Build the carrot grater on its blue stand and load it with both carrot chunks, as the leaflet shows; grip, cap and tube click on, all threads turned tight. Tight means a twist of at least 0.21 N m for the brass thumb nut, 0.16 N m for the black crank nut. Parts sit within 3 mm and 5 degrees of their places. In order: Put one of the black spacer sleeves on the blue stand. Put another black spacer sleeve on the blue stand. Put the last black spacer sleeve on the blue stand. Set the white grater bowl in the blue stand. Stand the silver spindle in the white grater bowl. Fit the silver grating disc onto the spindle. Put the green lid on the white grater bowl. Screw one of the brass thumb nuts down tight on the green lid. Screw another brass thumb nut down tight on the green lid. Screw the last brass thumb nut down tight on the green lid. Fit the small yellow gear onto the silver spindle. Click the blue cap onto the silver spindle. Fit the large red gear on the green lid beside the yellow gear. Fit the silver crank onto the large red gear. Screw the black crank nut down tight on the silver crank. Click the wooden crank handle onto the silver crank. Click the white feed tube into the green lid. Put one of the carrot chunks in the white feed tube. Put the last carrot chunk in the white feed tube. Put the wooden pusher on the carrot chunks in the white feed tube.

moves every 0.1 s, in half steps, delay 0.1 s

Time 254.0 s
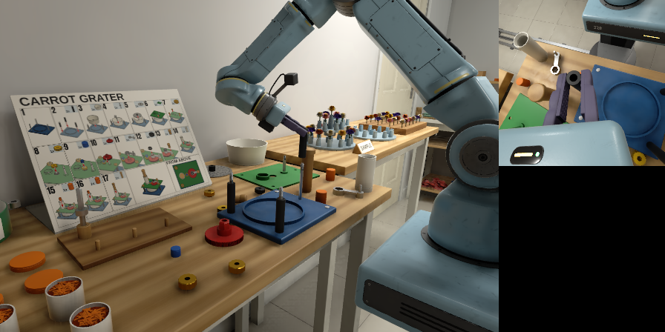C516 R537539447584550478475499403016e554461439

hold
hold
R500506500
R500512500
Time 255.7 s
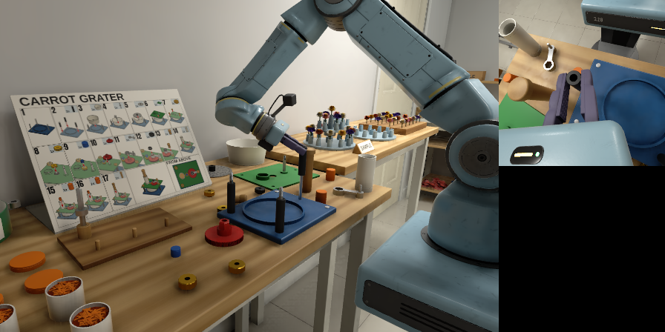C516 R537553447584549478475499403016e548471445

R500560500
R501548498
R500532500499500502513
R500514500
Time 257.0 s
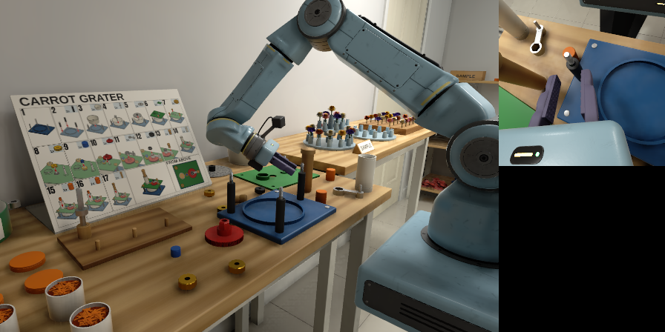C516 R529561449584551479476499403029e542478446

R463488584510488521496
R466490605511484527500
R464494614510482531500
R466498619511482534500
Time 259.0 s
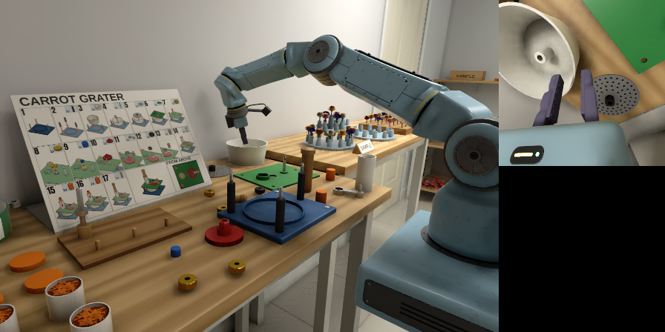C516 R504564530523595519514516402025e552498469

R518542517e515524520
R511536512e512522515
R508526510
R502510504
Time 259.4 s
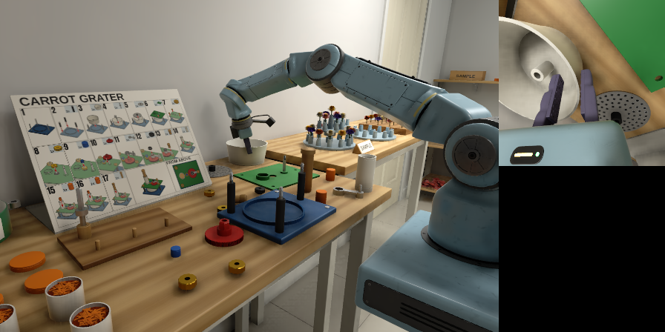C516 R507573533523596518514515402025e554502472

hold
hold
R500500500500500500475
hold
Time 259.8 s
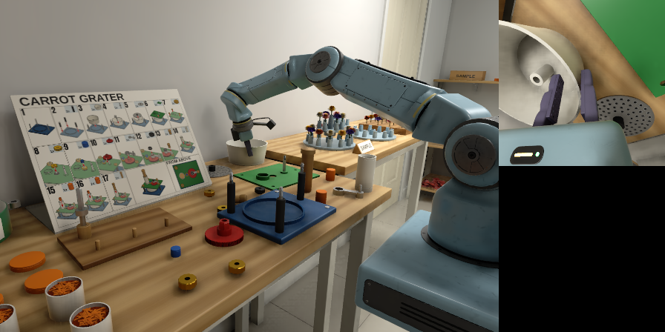C516 R507573534523596518514515402025e554503472

R499500502
hold
hold
hold
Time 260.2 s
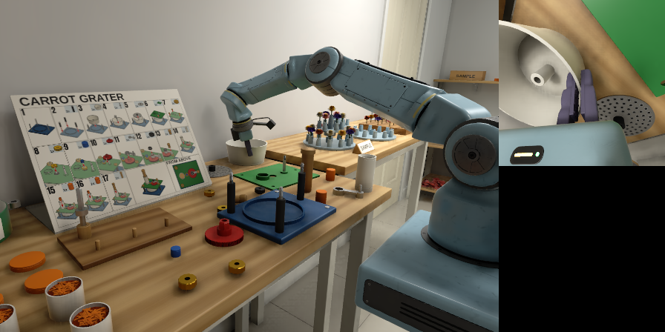C516 R507573534523596518514515402004e553503472

hold
hold
hold
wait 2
R501480484
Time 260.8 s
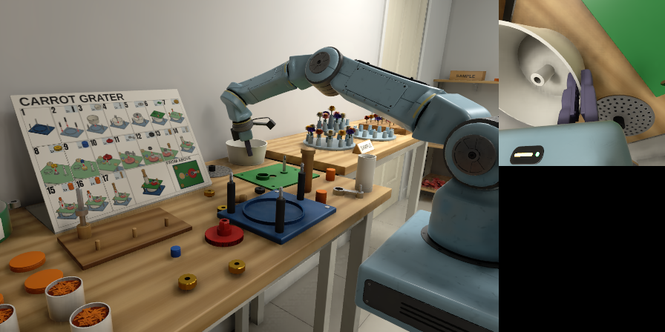C516 R507573534523596518514515402004e553503472

R504458466500504500500
R505448446502506501500
R507452425500508500500
R508452402500510500500
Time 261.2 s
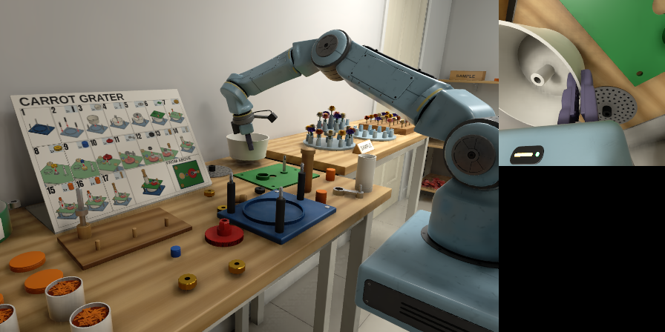C516 R508564522524596518511515402004e557489468

R510452389500512500500
R510454381500512500500e527420456
R510454379500514500500
R512454375500514500500
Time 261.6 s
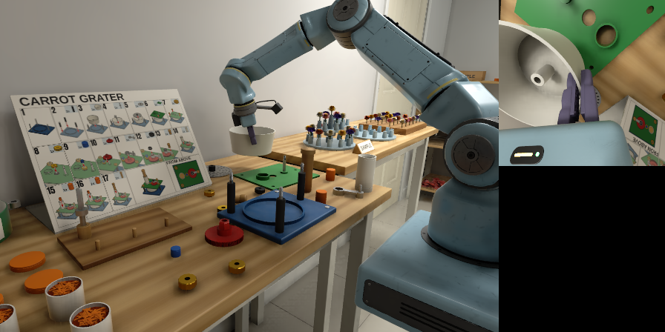C516 R510554497525596516502516401004e563471458

R509458376498514499500
R508462373498514499500
R508464373500512500500
R508466373500512500500
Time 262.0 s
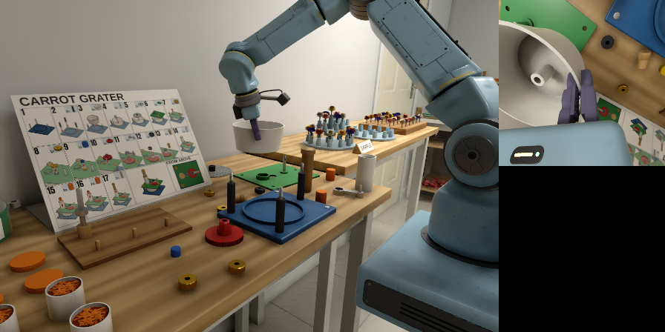C516 R511546470526596513492516402004e566457445

R508470373500514500500e511460447
R508478370498514499500
R508484370497514501500
R507492367500514500500
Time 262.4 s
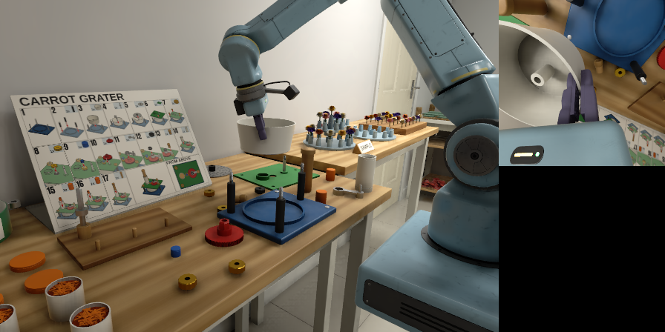C516 R513541442528596510482515403004e568450433

R508504370500512500500
R506530381500512500500
R506552398500510500500
R503560435498506499500
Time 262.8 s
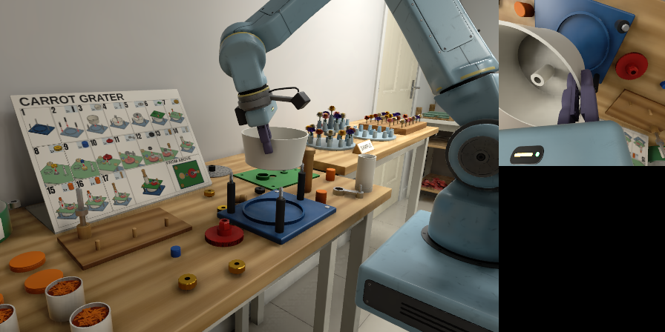C516 R514546417529596508474516405004e563448425

R501552469e467524514
R500532493499502502500
hold
hold
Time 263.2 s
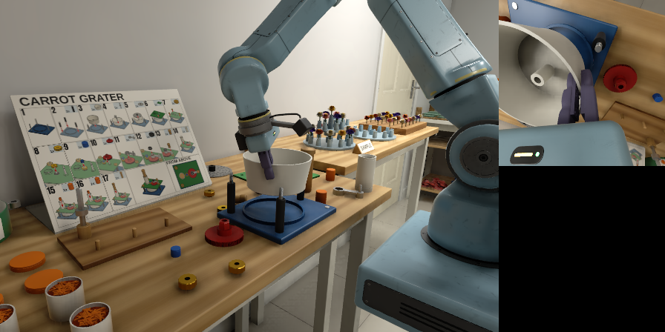C516 R515554413528596506472514405004e559452427

hold
hold
hold
R497518501501500498500
R496538499
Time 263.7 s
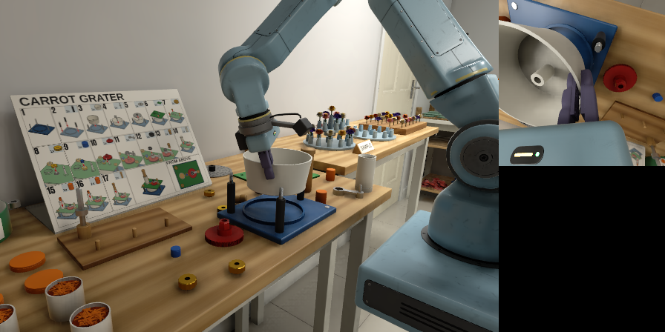C516 R515554413528596506472515405004e558452427

R496548499
R497544501
R498540499
R499532502501500498500
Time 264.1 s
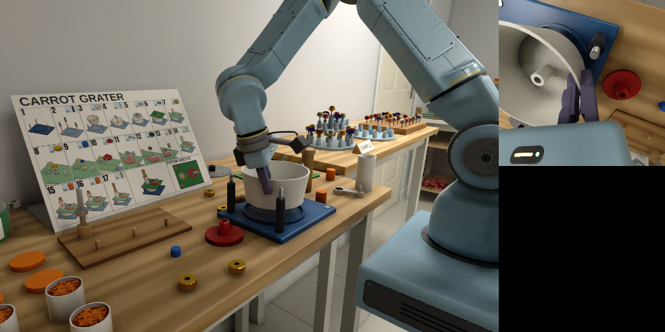C516 R514564413529596506472515405004e551458430

R502524501
R500514500
R500506500
R500502500
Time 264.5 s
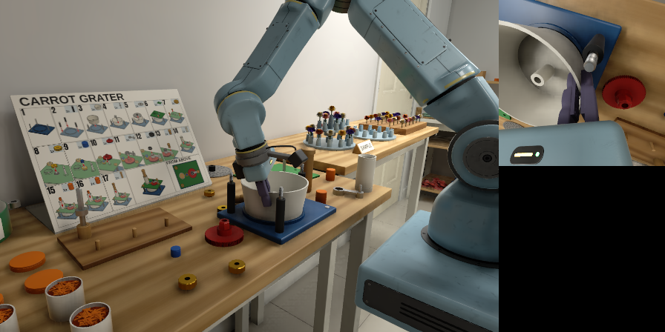C516 R514569413529595507472515405004e549460430

hold
hold
R501502503
R501504503499500502510
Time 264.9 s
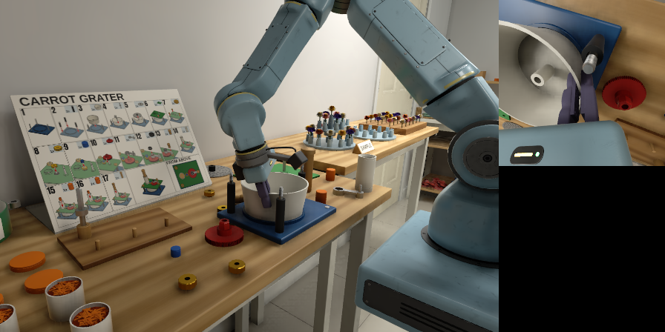C516 R514569413529595507472515405004e549460430

R502504501499500502508
hold
R500500500
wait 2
R491474496
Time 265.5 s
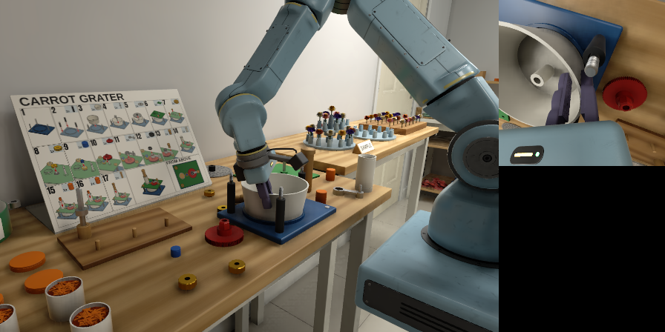C516 R514570413529596506472514405014e549460431

R481450492
R476444489500506500500e517484492
R468456490498518499500e506494499
R442464490496548499500e486510503
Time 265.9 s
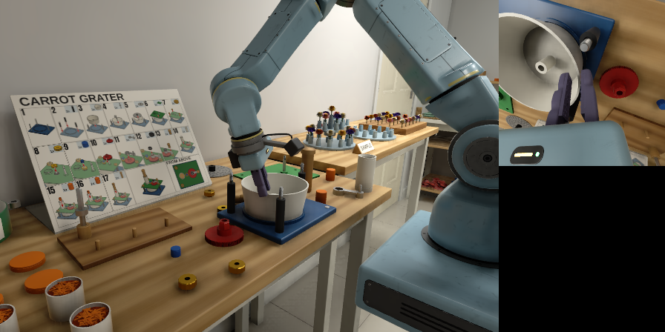C516 R510560411529596505469514406014e551457429

R415472483494576501517e471526504
R394480482494594501500e461536505
R387484482493600503500e457538503
R383486481492604504500e460534499
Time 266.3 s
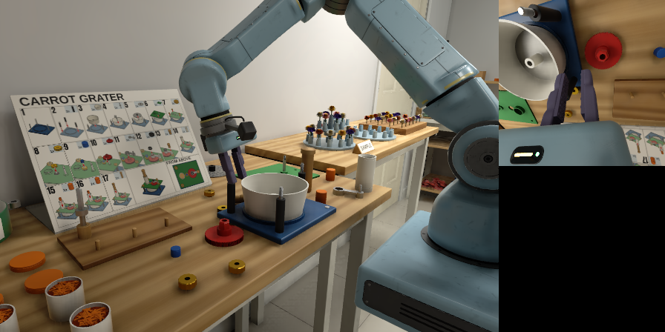C516 R491554408526595485422511438030e544464429

R380488482494606506500e462530491
R379492483496606507500
R380492484497604508500
R382492488499600509500
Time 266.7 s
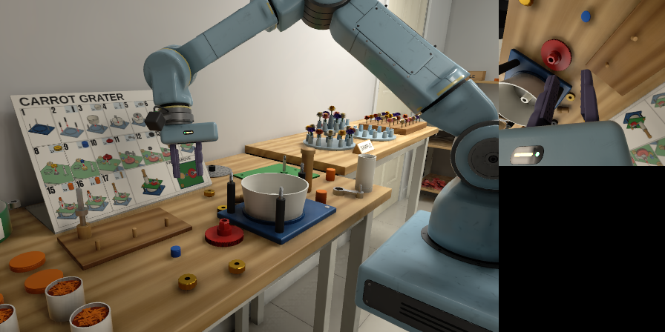C516 R464552405503595469401507513031e535469425

R386494491499598509500
R392498492501594510500
R396498493503592509500
R411500493503580507500e462528438
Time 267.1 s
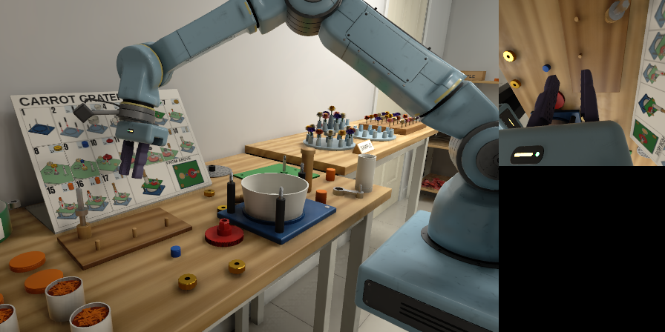C516 R440550403477594476434503575031e527474412

R428504495503562507500
R457506500504538505500
R481502499
R496500502502504501500
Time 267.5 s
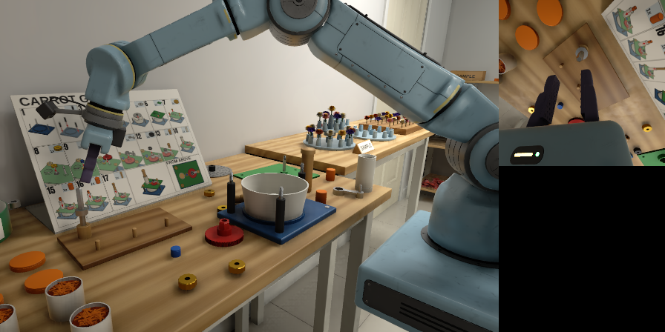C516 R427551402467594489468500595031e522479404

hold
hold
R501496503500486500500
R497488505500468500500
